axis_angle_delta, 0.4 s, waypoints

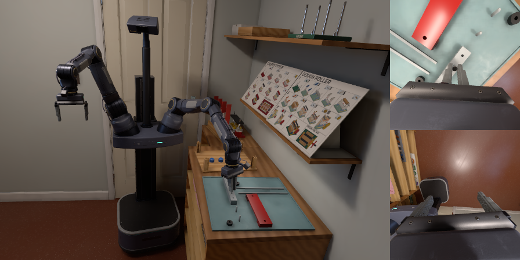R 363 -400 349, 0 0 -100, 0 -100 0, 110. L 697 342 64, 16 6 -98, 34 -94 0, 12. Base. Camera 1605 -180 772, -88 29 -37, 29 95 7

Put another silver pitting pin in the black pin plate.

right position: 0.0 0.0 0.0
left position: -0.5 0.2 6.4; rotation: -0.86 0.50 -0.11 0.1; gripper: 0.7
